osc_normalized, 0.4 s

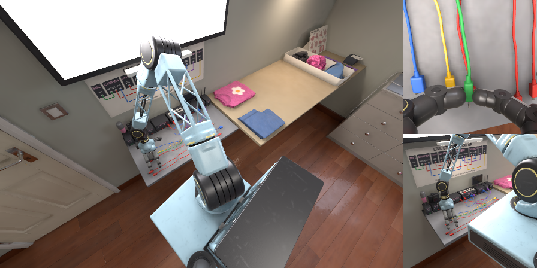R 585 39 48, -10 4 -99, -91 39 11, 7, tips 0 -17 158, 30 99 174, 0 13 160, -30 100 174. Base. Camera -9 151 994, 41 -42 -81, -72 -69 0

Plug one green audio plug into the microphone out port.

[0.051, 0.579, 0.027, -0.004, -0.001, -0.037, 1.00, 0.000, 0.000, 0.000, 0.000, -0.027, 0.006, 0.000, 0.000, 0.000, 0.000, -0.021, 0.012, 0.000, 0.000, 0.000]
